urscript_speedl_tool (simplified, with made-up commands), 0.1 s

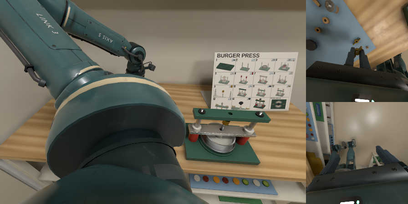R 350 220 -269, 0 100 0, 30 0 -95, 110. L -65 357 438, -1 100 0, 54 1 -84, 16. Base. Head 72 39. Camera 483, 0 64 77, 100 0 0

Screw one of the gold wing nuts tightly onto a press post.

right: speedl(in_tool([0.000, 0.000, 0.000, 0.00, 0.00, 0.00]), a=5)
right: rq_move(0)
left: speedl(in_tool([0.167, 0.138, -0.060, -0.02, -0.04, -0.67]), a=5)
left: rq_move(255)
set_base([0.000, 0.000, 0.00])
set_head([0.00, 0.00])
